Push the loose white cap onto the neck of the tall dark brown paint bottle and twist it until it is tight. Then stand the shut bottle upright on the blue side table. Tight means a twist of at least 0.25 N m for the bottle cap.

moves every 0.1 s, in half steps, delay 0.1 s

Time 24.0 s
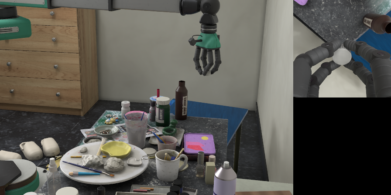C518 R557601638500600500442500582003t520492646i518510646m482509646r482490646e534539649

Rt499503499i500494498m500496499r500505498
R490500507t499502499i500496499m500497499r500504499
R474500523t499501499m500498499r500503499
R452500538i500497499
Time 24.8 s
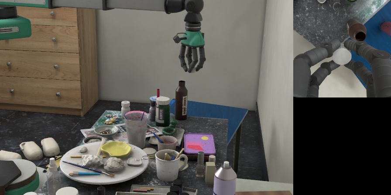C518 R541601650500600500442500582005t520490646i518511647m482510646r482489646e521539660

R464500530t499507497i500490496m500491496r500510496
R480502517t499505498i500491496m500493497r500508497
R492500506t499503498i500493497m500495498r500506497
R498500501t499503499i500494498m500496499r500505498
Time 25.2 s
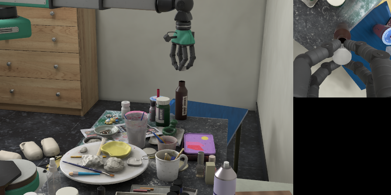C518 R534601656500600500442500582003t520491646i518510646m482509646r482490646e512539666

Rt499502499i500495498
Rt499504499i500493498m500495498r500507498
Rm500494498
R501500502m500495498
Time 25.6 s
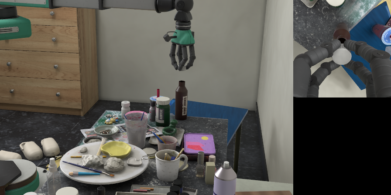C518 R534601656500600500442500582004t520491646i518511647m482509646r482490646e512539667

Rt499503499i500494498m500496499r500505499
R501500502t499502499i500496498m500497499r500504499
Rt499501499m500498499
Ri500497499m500498499r500503499
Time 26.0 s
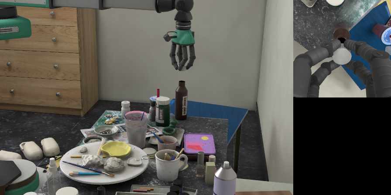C518 R534601656500600500442500582004t520491647i518511647m482509646r482489647e512539667

Rm500499499
Rt499501500i500497499m500499500r500502499
R499500498r500503499
Rt499502499m500497499
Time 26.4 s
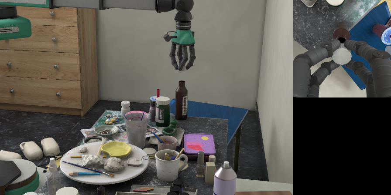C518 R534601656500600500442500582005t520490647i518511647m482510646r482489647e512539667

Rt499503499m500498499
Rt499501499
Ri500497499
Rm500499500r500502499
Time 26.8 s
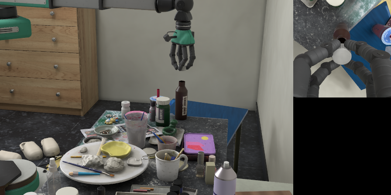C518 R534601656500600500442500582005t520490646i518511647m482510646r482489647e512539667

R500506500t499503500m500498500r500503499
R500520500t499504499i500494498m500496498r500505498e500520500
R500536500m500495498r500506498e500534500
R500546500t499502499i500495498m500496498r500505498e500542500
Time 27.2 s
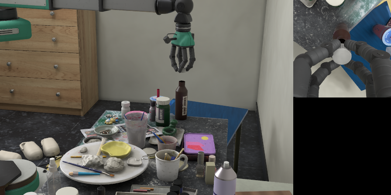C518 R534603656500600500442500582004t520491647i518511647m482509646r482489647e512541667

R500548500m500498499r500504499e500544500
R500540500t499501499i500497499r500503499e500540500
R500526500m500499499e500526500
Rr500502499
